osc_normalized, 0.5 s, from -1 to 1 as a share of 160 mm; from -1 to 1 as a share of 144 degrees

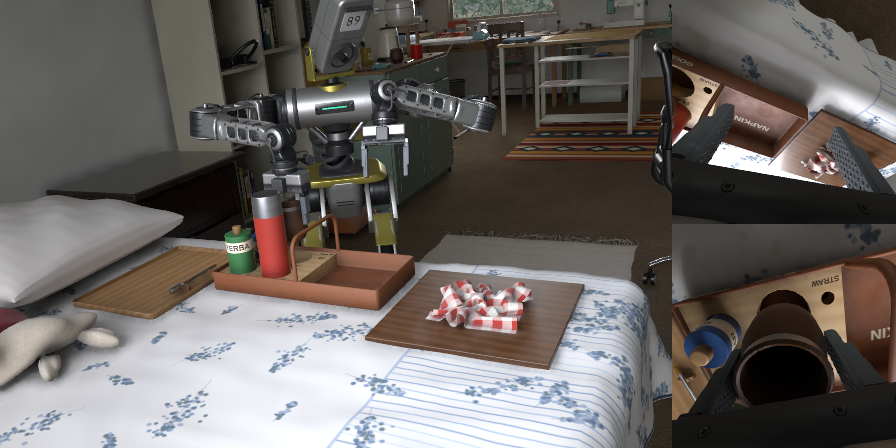R 509 -134 148, 0 0 -100, 48 88 -1, 77. L 436 118 222, 33 -8 -94, 25 97 0, 94. Base. Camera 2136 26 641, -95 -3 -30, 0 99 -11

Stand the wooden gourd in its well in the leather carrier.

[-0.004, 0.001, -0.207, 0.001, -0.001, -0.001, -0.29, 0.000, 0.000, 0.000, 0.000, 0.000, 0.000, -0.72, 0.000, 0.000, 0.000]
